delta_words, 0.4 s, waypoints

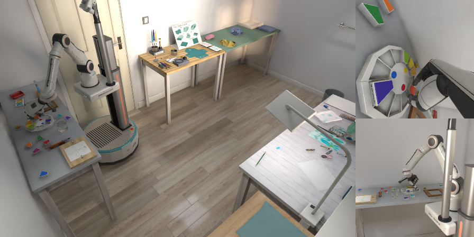R -1126 1156 1428, -36 83 43, -79 -1 -62, 18, tips 20 40 176, 22 94 177, 9 64 89, -15 61 79, -31 60 72. Base. Camera 1196, 0 64 77, 100 0 0

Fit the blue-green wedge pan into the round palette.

R right 2 up 29 near 1 ccw 2 open 29t501478500i500521500m500498513r500497507l502495508
